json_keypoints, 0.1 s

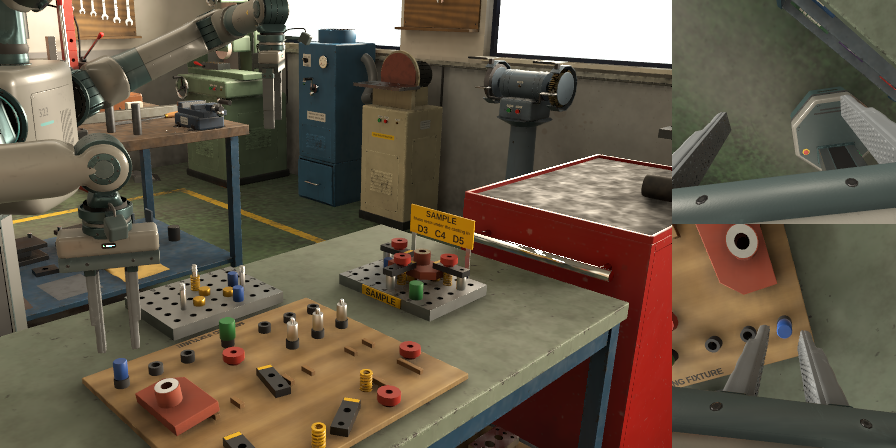R 439 -551 84, 0 0 -100, -94 -35 0, 34. L 556 259 273, 0 0 -100, 0 -100 0, 128. Base. Camera 784 -1407 540, -4 95 -31, 100 5 1
{"right": {"points": [439.0, -551.7, 203.6, 463.8, -542.1, 83.5, 413.3, -560.8, 83.7]}, "left": {"points": [555.9, 258.6, 393.0, 555.6, 184.7, 273.0, 555.6, 332.7, 273.1]}, "base": [0.0, 0.0, 0.000]}

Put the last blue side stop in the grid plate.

{"right": {"points": [439.1, -550.5, 180.3, 463.7, -540.9, 60.2, 413.3, -559.6, 60.4]}, "left": {"points": [556.0, 258.7, 392.9, 555.8, 184.7, 272.9, 555.8, 332.7, 272.9]}, "base": [0.0, 0.1, 0.000]}
